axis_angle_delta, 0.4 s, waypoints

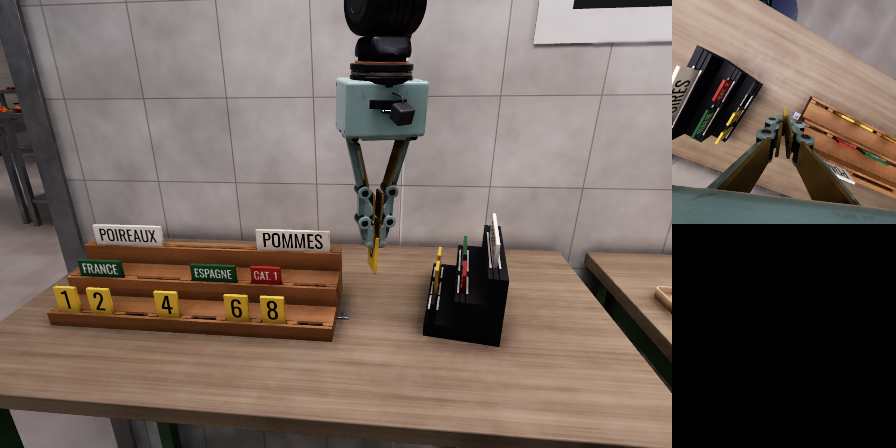R 563 213 169, 1 3 -100, -1 100 3, 5. Base. Camera -74 387 455, 91 -16 -38, -18 -98 -2

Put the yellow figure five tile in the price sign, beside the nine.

position: -1.0 -9.7 -1.2; rotation: -0.06 0.03 -1.00 23.7; gripper: 0.0
base: 0.0 0.0 0.0
